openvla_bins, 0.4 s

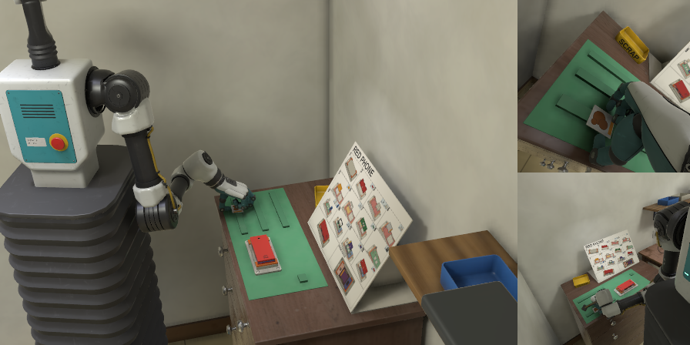R -68 123 2148, 6 86 51, 99 -13 10, 26, tips 16 18 107, 16 75 108, 7 44 74, -10 40 66, -21 39 60. Base. Camera 1196, -5 -86 -51

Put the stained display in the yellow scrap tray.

128 128 128 128 128 128 55 128 130 127 129 125 127 128 128 126 128 128 126 128 128 126 128 128 128
